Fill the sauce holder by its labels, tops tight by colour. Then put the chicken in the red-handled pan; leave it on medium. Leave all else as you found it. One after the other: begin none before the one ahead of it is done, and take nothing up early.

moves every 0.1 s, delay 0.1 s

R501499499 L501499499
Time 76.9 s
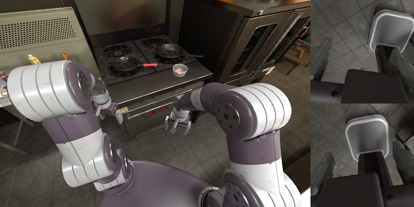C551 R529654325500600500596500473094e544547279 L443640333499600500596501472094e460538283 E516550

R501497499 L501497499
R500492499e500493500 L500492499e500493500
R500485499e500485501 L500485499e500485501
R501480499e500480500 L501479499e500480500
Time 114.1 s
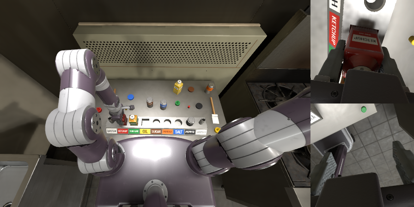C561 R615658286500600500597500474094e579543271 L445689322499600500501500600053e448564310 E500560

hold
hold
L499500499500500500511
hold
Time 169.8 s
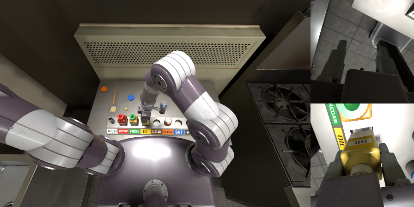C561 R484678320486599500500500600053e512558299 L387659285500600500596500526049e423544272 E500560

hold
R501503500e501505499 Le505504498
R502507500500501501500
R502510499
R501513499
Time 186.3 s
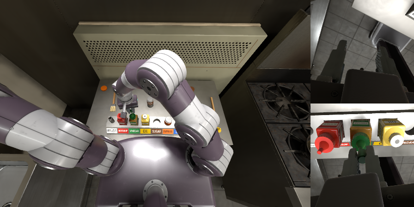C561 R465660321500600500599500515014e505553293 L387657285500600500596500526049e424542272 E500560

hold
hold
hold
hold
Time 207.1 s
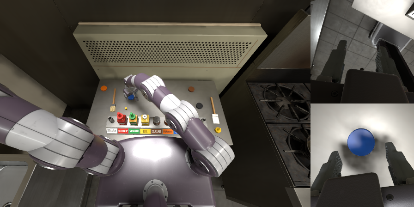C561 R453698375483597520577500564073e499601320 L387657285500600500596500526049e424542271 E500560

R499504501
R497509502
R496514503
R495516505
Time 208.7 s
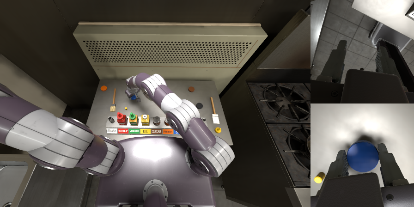C561 R461696371485597520574498567050e503589319 L387657285500600499596500526049e424542271 E500560

R550476468499493496500e520451493 Le500500500
R551478468499492495500
R551481467499491495500
R551483466499491495500
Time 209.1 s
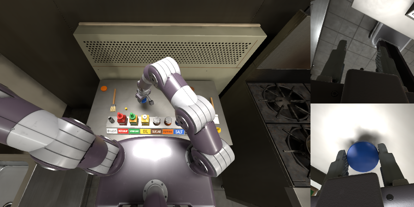C561 R483687357488597519566494575050e513570315 L387658285500600499596500526049e424543271 E500560

R552484467499491495500
R553486466498491495500
R552489467498492496500
R550490469498492498500e532484484 Le499500500
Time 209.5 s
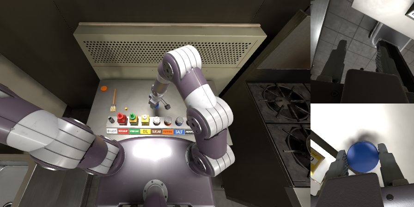C561 R508680342492598516553490584050e524558310 L387658285500600500596500526049e424543271 E500560

R542492474497493500500
R533496478497495503500
R527498480498496504500
R526497482498496505500e525502478 Le499500500
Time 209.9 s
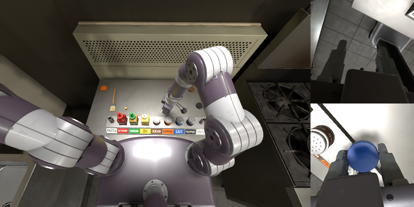C561 R522676332487598512546495589050e538556298 L387657285500600500596500526049e423542272 E500560

R532497478498495506500
R540497473499495507500e530499476
R535498476500496505500e523498484 Le499500500
R524500484501498502500e514497493
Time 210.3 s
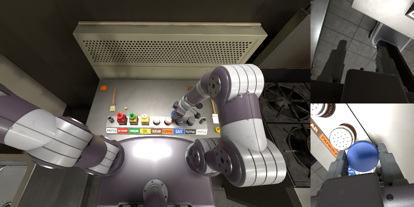C561 R537675323476597510540500592050e550556288 L387656285500600500596500526049e423542272 E500560

R513500492e506497499
R505500498e502498501
Re500500501
hold
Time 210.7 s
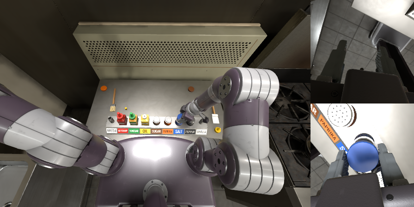C561 R540676320476597511540500592050e552556287 L387657285500600500596500526049e423542272 E500560

hold
R500503499
R500507500
R500508501
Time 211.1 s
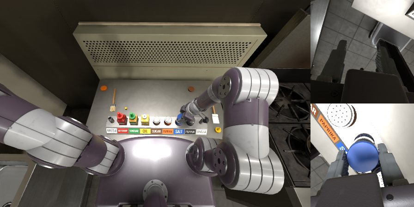C561 R540677321476597511540500592050e552557288 L387657285500600500596500526049e423542272 E500560

R501508501
R501509500e501507508
R501509499e501506510 Le501501499
R501509500500500500500e501507507
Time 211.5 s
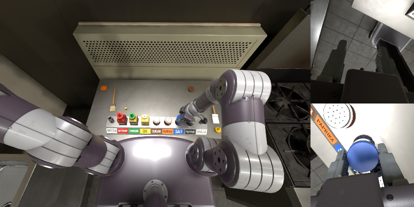C561 R540681321476597510540500592050e552561291 L387657285500600500596500526049e423542272 E500560

R501510500
R501510499
R501510499
R501511499
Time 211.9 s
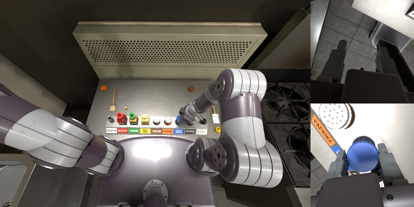C561 R540683321476596511539499592050e553562292 L387656285500600500596500526049e424542272 E500560

hold
R501505499
R501501499
R501497499
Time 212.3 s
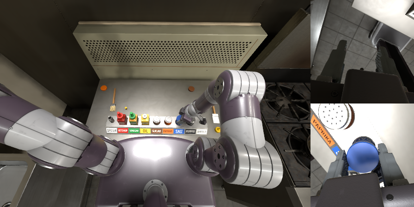C561 R540683321476596511540499592050e553562291 L387656285500600500596500526049e424542271 E500560

R501493499
R500492499e500493503
hold
hold
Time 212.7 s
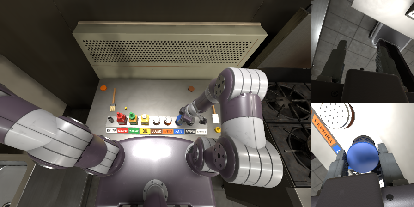C561 R540682321476597511540500592050e552561292 L387657285500600500596500526049e423542272 E500560

hold
R501502499
R501506499500500500512
R501505499
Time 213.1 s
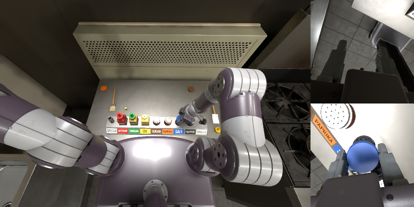C561 R540684321476597511540500592062e552562292 L387657285500600500596500526049e423542272 E500560

hold
hold
R501497500
R501491500
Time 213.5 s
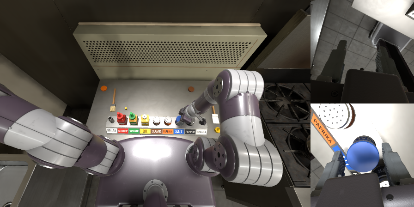C561 R540684321476597510540500592062e552562292 L387657285500600500596500526049e423542272 E500560

R503486502499502501500
R516485512496511501500
R530487524493521500511
R539496532491527500500
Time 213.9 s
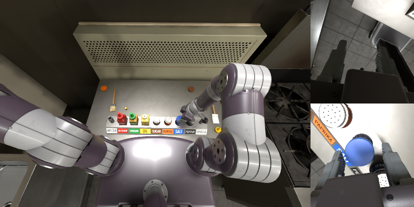C561 R545678325477597509550504587067e557556298 L387657286500600500596500526049e423542272 E500560

R544505535491530499500
R545512535491531497500
R544518533492532496500
R542523532493532494500
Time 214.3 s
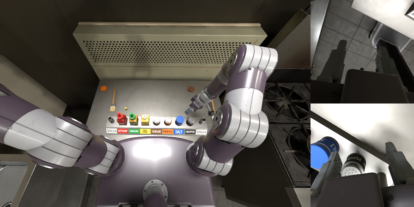C561 R563681339482598505583512555073e567561313 L387657285500600500596500526049e423542271 E500560

R541526531494532493500
R538528528495532492500
R533528525496530491500
R524522518498522493500
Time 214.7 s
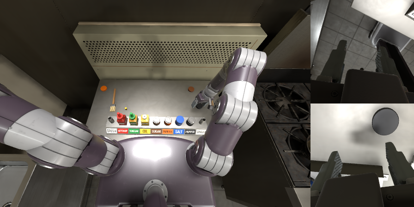C561 R581694354495600500600505504073e574575324 L387657285500600500596500526049e423542271 E500560

R514515510500513495500
R507507504500507497500
hold
R500499499
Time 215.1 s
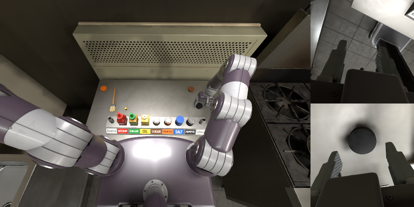C561 R585698357499600499600500491073e575579326 L387657285500600500596500526049e423542271 E500560

hold
hold
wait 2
R499499499
hold
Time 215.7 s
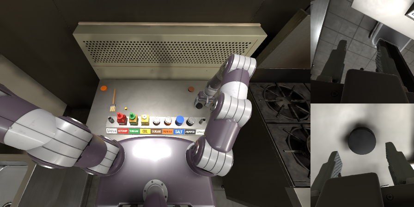C561 R585698357500600499600500491073e574579326 L387657285500600500596500526049e423542271 E500560

hold
hold
R501505499501500500500
R502511500
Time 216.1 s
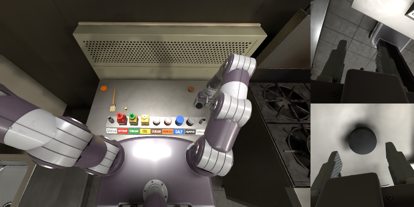C561 R585700357500600500600500491073e575580326 L387657285500600500596500526049e423542272 E500560

R502515502
R501517503
R501514503
R501510501501500499460
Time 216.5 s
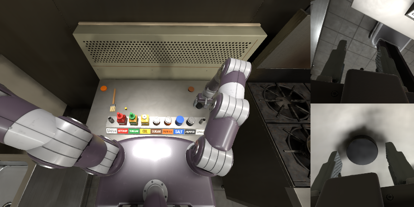C561 R585706358500600500600500491073e575587328 L387657285500600500596500526049e423542271 E500560

R500504500501500499460
R499500499500500500460
R500499499500500500490
R500498499500500500490
R499492498500500500490
